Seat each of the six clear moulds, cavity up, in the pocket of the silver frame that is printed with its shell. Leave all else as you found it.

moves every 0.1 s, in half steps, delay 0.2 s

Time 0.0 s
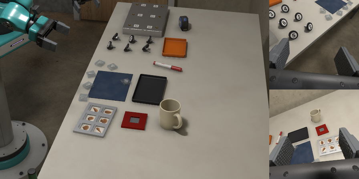C537 R437710601591529470466510406094 L447752752547541422413504450094

hold
R511510507502504504500
R527526518505508508500
R544540527507512512500
R553548532509514515500
R559554538509516517471
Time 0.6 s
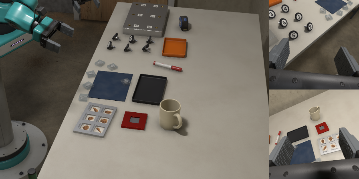C537 R439712603589532468463511408094 L447752752547541422413504450094

R559554540509516517500
R561558541511516517500
R561560541511518517500
R566562543512518519500
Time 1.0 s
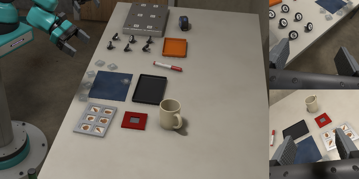C537 R454725612579546460450512414076 L447752752547541422413504450094

R568562545514518519500
R568564547514518519500
R568566549512520519500
R568564547512520519500
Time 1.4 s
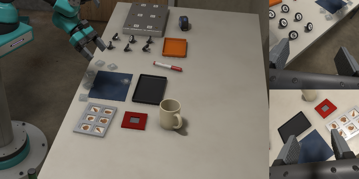C537 R469739622565560454436511424065 L447752752547541422413504450094

R568564547512518519500
R566566545514518519500
R562570545514520519500
R557574542512520519500
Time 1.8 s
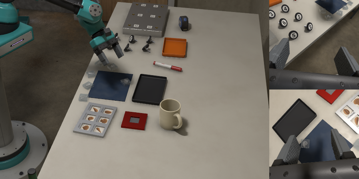C537 R483753632548573452424507435065 L447752752547541422413504450094

R541570531509514515500
R523562518507512512500
R510534505
hold
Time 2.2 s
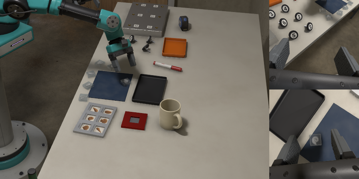C537 R494768640531583453416501446065 L447752752547541422413504450094

hold
R500500500500500500500
hold
R500502500500500500480
R502514500
R502530498500502500500
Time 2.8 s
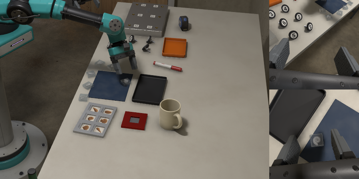C537 R495771641529584453415500447065 L447752752547541422413504450094

R502544498500504500500
R502550498500504500500
R502544500
R500526500
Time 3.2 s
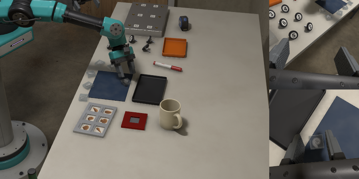C537 R495777640528584453414500449045 L447752752547541422413504450094

R500512500
hold
hold
R500500500500500500460
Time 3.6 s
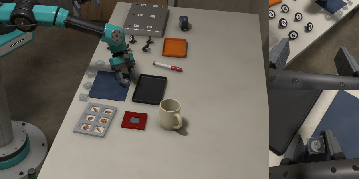C537 R495784640528584453414500450045 L447752752547541422413504450094

R500500500500500500460
R500500500500500500460
R500500500500500500465
hold
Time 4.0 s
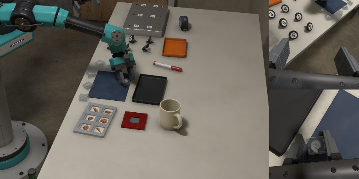C537 R495784640528584453414500450035 L447752752547541422413504450094

hold
R491476489500508500500
R482456471498516502500
R467458442496524502500
R451476418496532502500
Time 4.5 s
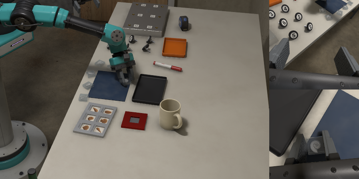C537 R495783640527584452413500450034 L447753752547541422413504450094

R442488404496536502500
R442496404496536504500
R442500402496536504500
R442498402496536502500
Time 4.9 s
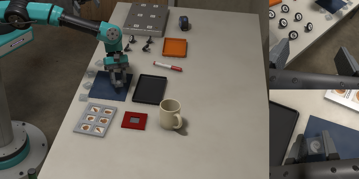C537 R485775623514583445404498472034 L447752752547541422413504450094

R440498402496534502500
R440500402494534504500
R443500406494536504500
R445502412496534502500
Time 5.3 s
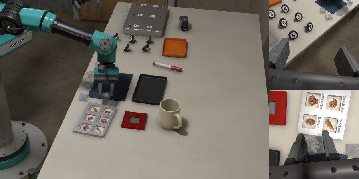C537 R472775601497581442400495499034 L447752752547541422413504450094

R456506429498526502500
R473508456498516502500
R488504481498508500500
R498500494
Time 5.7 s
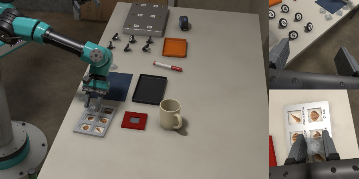C537 R461776582481580443403493523034 L447752752547541422413504450094

hold
hold
R500514500
R498524500
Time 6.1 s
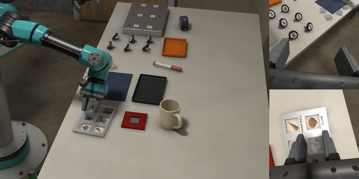C537 R459777580479579443404493527034 L447752752547541422413504450094

R498522500
R500512500
R500508500
R500506500
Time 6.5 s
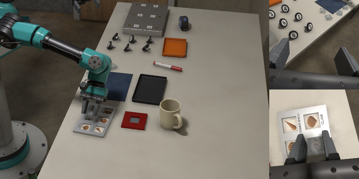C537 R459781580479579443404493526034 L447753752547541422413504450094

R502506500
R504504502
R502504502502500498500
R500506500505500492500
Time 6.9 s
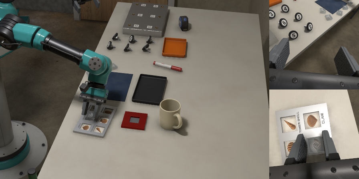C537 R459782580479579443404493526034 L447752752547541422413504450094

R498508498507500489500
R496506498507500489500
R498506498503500492500
hold
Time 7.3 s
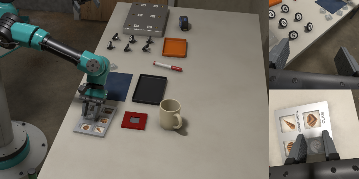C537 R459783580483582445404497526034 L447752752547541422413504450094

R500502500
hold
R500502500500500500510
hold
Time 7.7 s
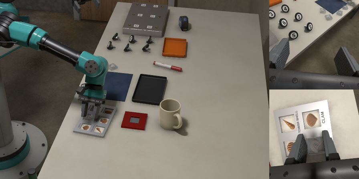C537 R459783580486583446404500526034 L447752752547541422413504450094

hold
hold
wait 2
R499480508500496500500
R500460522500492500500
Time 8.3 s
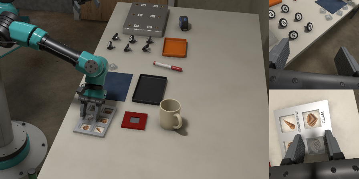C537 R459783580486583446404500526043 L447752752547541422413504450094

R498458554502486500500
R496474583502482502508
R495484597502480500500
R496496601502480500500
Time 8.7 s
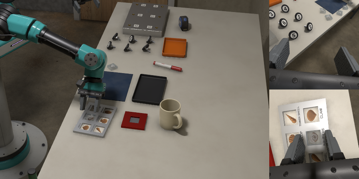C537 R458778586489584446402500520044 L447753752547541422413504450094

R496498601502482500500
R496500601502482500500
R496500601502480500500
R496500603502480502500
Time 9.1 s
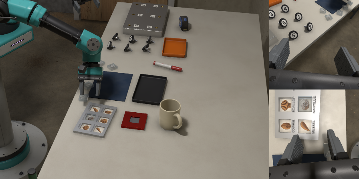C537 R458776605496584446400500507052 L447753752547541422413504450094

R494500601502480502500
R496500601502480500500
R496502603502480500500
R495504597502482500500
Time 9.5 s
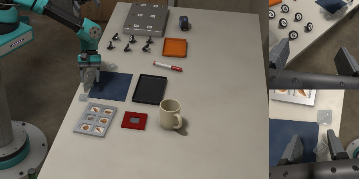C537 R456775630505585447400500490052 L447753752547541422413504450094

R496510581502486500500
R496514556502488500500
R498510528
R499504510
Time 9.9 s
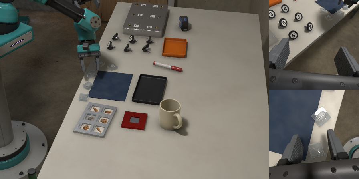C537 R455777651513585449403500477052 L447752752547541422413504450094

hold
hold
R502512500500492496493
R504524500501486492500
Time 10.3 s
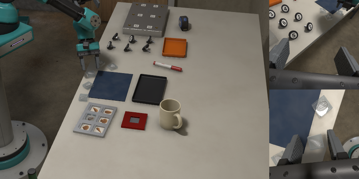C537 R455778655514585450403500474052 L447752752547541422413504450094

R504528500501488492500
R502526500502492496500
R500516502502496498500
hold
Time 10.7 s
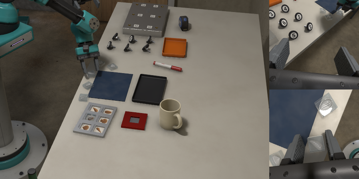C537 R456782655521585451406505467045 L447752752547541422413504450094

hold
R500500500500500500460
R500500500500500500460
R500500500500500500460
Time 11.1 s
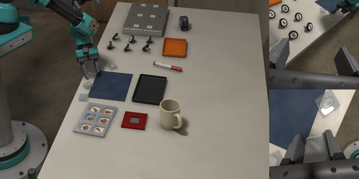C537 R456784655523585452406506465045 L447752752547541422413504450094

R500500500500500500465
hold
hold
R501480492498492500500
R504462480496484500500
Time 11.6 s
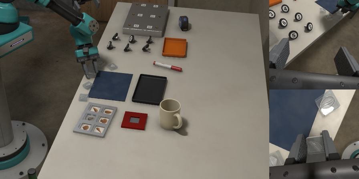C537 R456784655523585452406506465034 L447752752547541422413504450094

R511462455496476502500
R515472431496468502500
R516484417496464502500
R516494417496464502500
